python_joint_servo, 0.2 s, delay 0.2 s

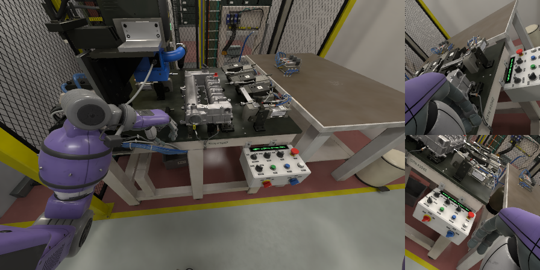R joints -34 39 89 118 93 -99 -30, 144 -515 1127, 2 1 -100, 98 18 2, 65, tips 16 7 124, 24 86 125, 6 87 125, -10 40 66. L joints 29 27 1 132 55 -98 -7, 394 157 1096, 13 -12 -98, -73 66 -18, 21, tips 15 -29 124, 23 -65 125, 6 -65 125, -10 -40 66. Torso joints 527. Base. Head 6 45. Camera 97 8 1426, 70 7 -71, 11 -99 0
right.servo_j([-0.598, 0.685, 1.550, 2.060, 1.619, -1.722, -0.522])
right.gripper.move(0.065)
right.move_thumb(0.016, 0.007, 0.124)
right.move_index(0.024, 0.086, 0.125)
right.move_middle(0.006, 0.087, 0.125)
right.move_ring(-0.010, 0.040, 0.066)
left.servo_j([0.509, 0.467, 0.018, 2.305, 0.963, -1.704, -0.123])
left.gripper.move(0.021)
left.move_thumb(0.015, -0.029, 0.124)
left.move_index(0.023, -0.065, 0.125)
left.move_middle(0.006, -0.065, 0.125)
left.move_ring(-0.010, -0.040, 0.066)
torso.move(0.527)
base.move(0.000, 0.000, 0.000)
head.move(0.105, 0.784)

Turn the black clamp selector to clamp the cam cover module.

right.servo_j([-0.598, 0.682, 1.554, 2.059, 1.620, -1.724, -0.526])
right.gripper.move(0.064)
right.move_thumb(0.015, 0.007, 0.124)
right.move_middle(0.006, 0.088, 0.125)
left.servo_j([0.508, 0.468, 0.019, 2.310, 0.963, -1.707, -0.120])
left.move_thumb(0.016, -0.028, 0.124)
left.move_index(0.023, -0.064, 0.125)
left.move_ring(-0.010, -0.040, 0.065)
base.move(-0.005, -0.001, 0.006)
